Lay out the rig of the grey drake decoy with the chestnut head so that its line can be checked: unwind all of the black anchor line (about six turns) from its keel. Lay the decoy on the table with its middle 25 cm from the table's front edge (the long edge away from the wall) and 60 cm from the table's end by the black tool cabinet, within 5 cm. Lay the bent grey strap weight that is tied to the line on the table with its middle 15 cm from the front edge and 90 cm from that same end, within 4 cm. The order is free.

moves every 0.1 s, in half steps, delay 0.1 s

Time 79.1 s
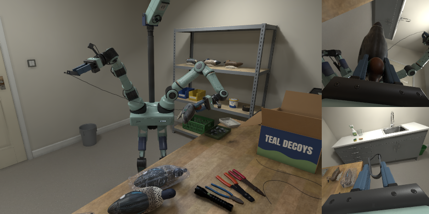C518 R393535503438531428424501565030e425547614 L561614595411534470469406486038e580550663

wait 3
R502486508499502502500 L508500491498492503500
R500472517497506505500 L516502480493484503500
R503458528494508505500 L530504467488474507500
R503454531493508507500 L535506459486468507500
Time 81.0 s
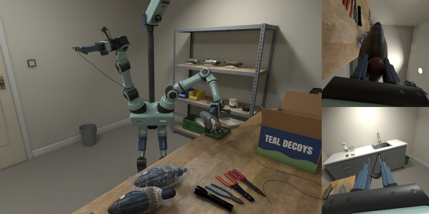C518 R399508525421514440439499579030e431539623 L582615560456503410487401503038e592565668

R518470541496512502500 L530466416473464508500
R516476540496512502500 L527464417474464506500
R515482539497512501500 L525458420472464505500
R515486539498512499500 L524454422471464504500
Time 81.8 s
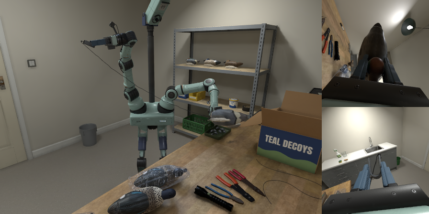C518 R405501539414512451450502587030e435537626 L593604532499472404486405528038e598585655

R504516522502512494500 L517444446469464496500
R504522519501512491500 L516444451470464494500
R502530516501512491500 L515446457470464494500
R501536513501512491500 L514448461470464494500
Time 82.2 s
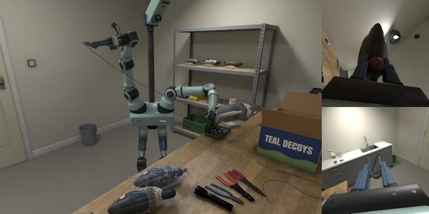C518 R406503543411515457457503590030e437537626 L596595523518455412476412540038e595593643

R498546511502512489500 L515450467472464495500
R496554509503512488500 L516452470472464495500
R498566506503514485500e498502499 L517456475473464496500
R498576503504514483500e499504497 L517458478472464498500
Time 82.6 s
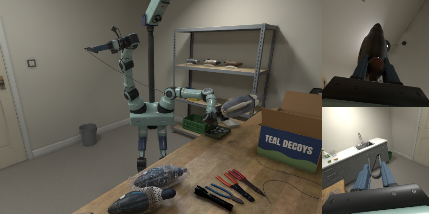C518 R406510545409521464464504593030e436537626 L599586516535441427464420548038e589600630

R500592500505516482500e496504495 L518458484474462499500
R501606498505514479500e487504494 L519458486476462500500
R502620497506516477500e483504493 L517460490478466504500
R505630496506514477500e484506492 L516462491480470508500
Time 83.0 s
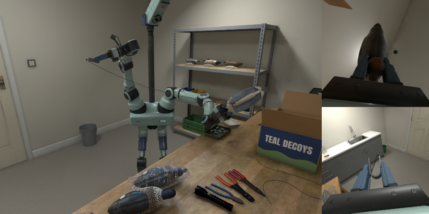C518 R406526545409532472473505596030e435537625 L603579513549431447452428550038e579606618

R509634497506512477500 L516464494483478510500
R513636495506510477500 L517466492485486512500
R513634495503508478500 L517468492487494513500
R514636493503508478500 L514468490487500515500
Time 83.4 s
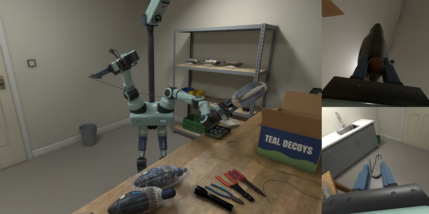C518 R407549544413544480480505598030e432538624 L606573511560430462449430549038e568607608

R517636492502506479500 L513470487489504517500
R520634492503506481500 L513472485490510518500
R521630490503504481500 L510474482492514516500
R521624490501502481500 L508474481493516514500
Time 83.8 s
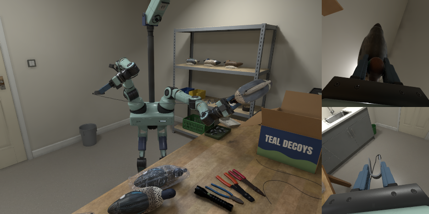C518 R410573542418555485485505599030e430540621 L608568509567434466457428555038e561605603

R520608489500500483500 L505478479494518513500
R516586491499500487500 L502482482496516509500
R511552495 L501488488497510505500
hold
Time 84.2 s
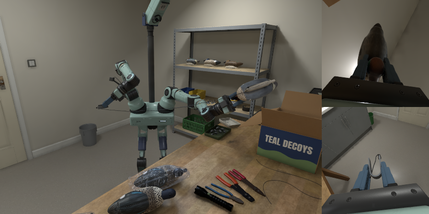C518 R413592541424563486487506599030e430543617 L610565505569439461469427561038e559603602

hold
R500500500
hold
L499498502498500496500
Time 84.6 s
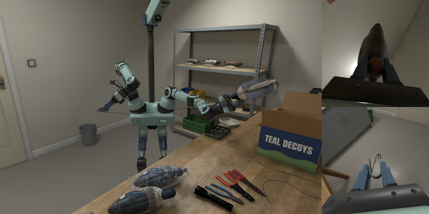C518 R414595540425564486487507599030e430544617 L610564505569439460471427562038e558602602

hold
hold
hold
hold
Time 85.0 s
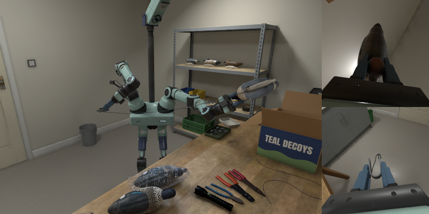C518 R414596540425564486487506599030e430544617 L610564505568438461470427562038e558602602

hold
hold
hold
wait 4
R503524495501498496500 L498494492498508503500
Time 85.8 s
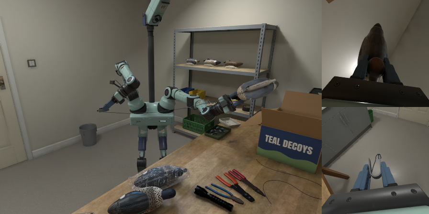C518 R414595540425564486487506599030e430544617 L610564505568438461470427562038e558602602

R508552488500496493500 L498490482498516506500
R513580477500494490500 L497486469498528511500
R513592470497492491500 L496484463499536512500
R510594463497490491500 L495484461499542512500
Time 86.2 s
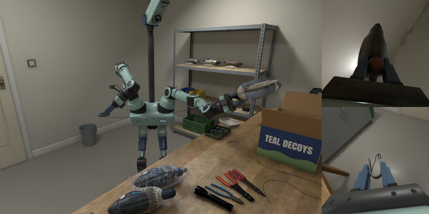C518 R416605538428567484485507599030e430546615 L609563501566441453481427565038e558601602

R507590461497488491500 L494484459500542510500
R499582458497488491500 L494490462503544509500
R493574457495488489500 L494492467505544506500
R480560455496488492500 L496498478509544501500
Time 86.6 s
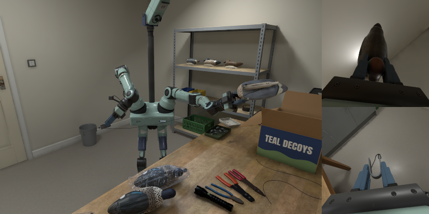C518 R417620531433571478479510597030e431551609 L608561493555446436503425566038e561599604

R470548455495488494500 L493504488511544495500
R452532453494488498500 L493512503512542489500
R439518451496488499500 L493520514513540485500
R426508449494486501500 L493526532513536480500
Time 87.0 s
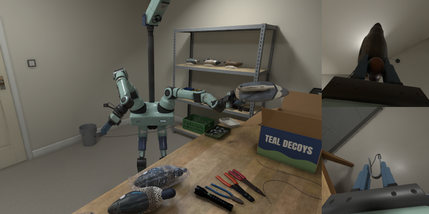C518 R411629522437572471472514595030e429556605 L607562491534451420517420557038e571596610

R417502448494486501500 L491530545515536478500
R407498452493486503500 L487534561513536477500
R402496453495486504500 L483536575511536476500
R399496456494486505500 L478538589509538477500
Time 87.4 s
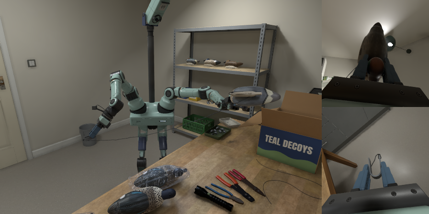C518 R396629513439571464465516592030e423560604 L605568499509456411518412545038e583592623

R398496458494484505500 L474540599509538480500
R399498460494484505500 L470540608508540481500
R400498461494484505500 L466538617506542485500
R404498466494486505500 L462536624505544486500
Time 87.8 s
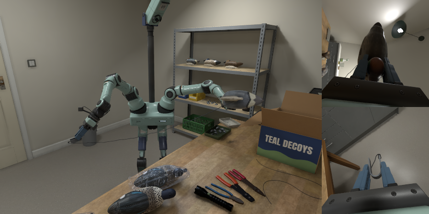C518 R378629506440568457456517588030e416564602 L601575516482463409515407534038e592584639

R410496468493486507500 L460536627503546488500
R417498473493486507500 L455532631502546487500
R420498475494484505500 L453532633501546488500
R427496479494484505500 L451530633500546490500
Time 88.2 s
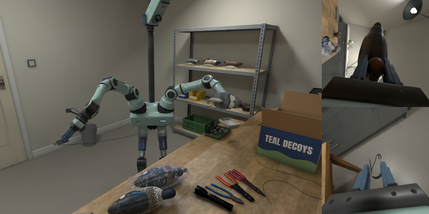C518 R363629500442564449448519583030e409570601 L594582538456469416516405526038e594577653

R431496480494484505500 L450530635498546492500e506486555
R440494481492486504500 L446528633497546493500
R447494481492486504500 L446526633496546495500
R455490484494486505500 L444524629496548495500
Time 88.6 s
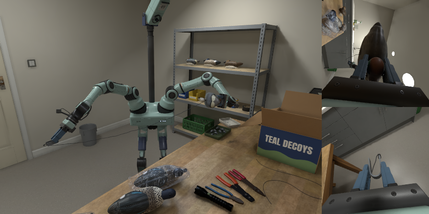C518 R351628497445560442440520577030e402575601 L585588561433474431516404521038e595573662

R462488484493486507500 L442524628496548495500
R470486484494486505500 L441524622498548496500
R478484483494484505500 L441524619497546498500e500496524
R485478483494484505500 L442524613497546498500e501498520
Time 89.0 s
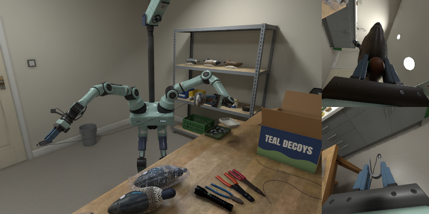C518 R345626494449556435433521571030e398579602 L575593583415477452517403516038e594570668

R492474483494484505500 L445522610497546498500e500498517
R501464481494484505500 L448522602499546494500e497492508
R508458481496486507500 L450524594501546488500e493488503
R517444482494486508500 L458528583503540481500
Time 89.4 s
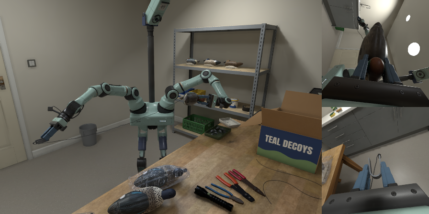C518 R344621491454552428426521563030e395581603 L565598601405481477517402510038e594569671

R524432482494486508500 L471532572507534476500
R532418485496484507500 L485534555510526468500
R537410489497486508500 L497532539512518465500
R541404494498486506500 L508530520513510460500
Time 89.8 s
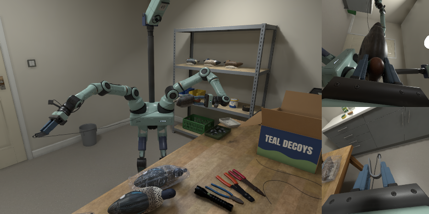C518 R348609488458548423419519556030e395579604 L560604613400499496501400503038e591564670

R546400497498488506500 L519526508513502460500
R548398501498488506500 L528520497513496460500e476466493
R551400503498488506500 L537514489513490460500
R549402506499488504500 L546508483511486462500
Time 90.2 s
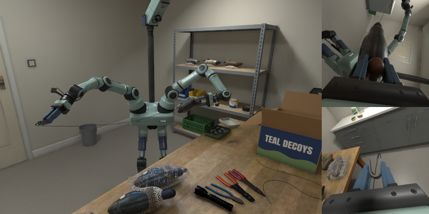C518 R356592487462546420415516550030e397571606 L564609614403525498475403496038e586556669

R547406510499490504500 L552504480510482463500
R538418511499492504500 L551500482507480471500
R532434510499492504500 L546498483505480479500
R520462506 L529498489
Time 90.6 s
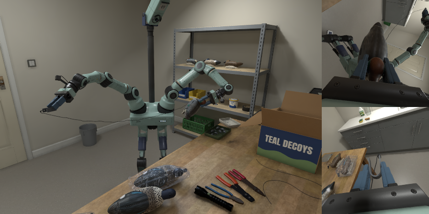C518 R363576489465544417411514544030e399564609 L573610611412545490456411486038e581550668

L513498495502494497500
R502496501
hold
hold
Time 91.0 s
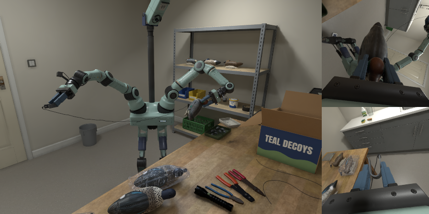C518 R365573490467544417411513543030e400562610 L575610610414549487453413483038e580549667

L500498500501500503500
hold
hold
L500498500501500503500
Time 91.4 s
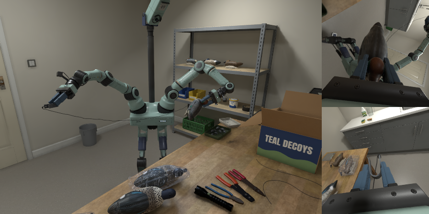C518 R365573490467544417411513543030e400562610 L575610610414549487454413483038e580549667

hold
hold
hold
hold
